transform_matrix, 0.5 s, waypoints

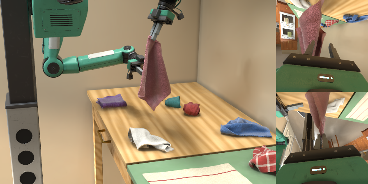R 437 -39 555, -46 -22 -86, 42 -91 1, 5. L 456 57 368, 27 -93 -26, 96 28 1, 50. Base. Camera -76 -1675 846, 25 92 -30, 96 -26 0
right matrix: 0.786 0.416 -0.458 0.437 0.353 -0.909 -0.219 -0.039 -0.507 0.010 -0.862 0.555; gripper: 0.005
left matrix: -0.068 0.959 0.274 0.456 0.251 0.282 -0.926 0.057 -0.966 0.006 -0.260 0.368; gripper: 0.050
base: 0.000 0.000 0.000

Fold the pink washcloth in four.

left matrix: -0.064 0.960 0.272 0.459 0.252 0.279 -0.927 0.044 -0.966 0.009 -0.260 0.364; gripper: 0.036
